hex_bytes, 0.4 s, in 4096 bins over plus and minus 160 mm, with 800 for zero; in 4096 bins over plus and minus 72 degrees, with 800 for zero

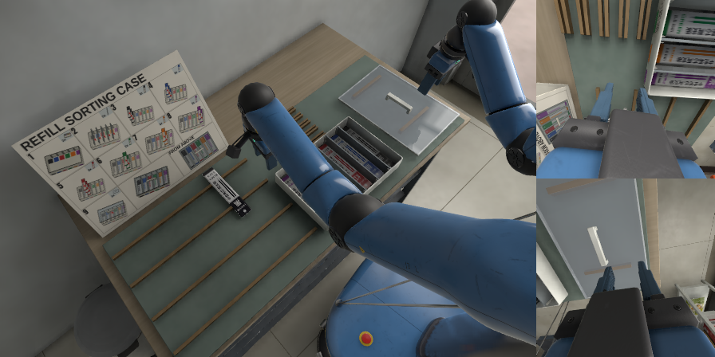R 419 722 689, -7 99 8, 76 0 65, 44. L -40 752 480, 4 100 2, 57 0 -82, 44. Base. Camera 830, -4 87 48, 100 5 0

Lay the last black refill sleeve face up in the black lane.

80080080080080080088357D6827F884784C3E7881800800800
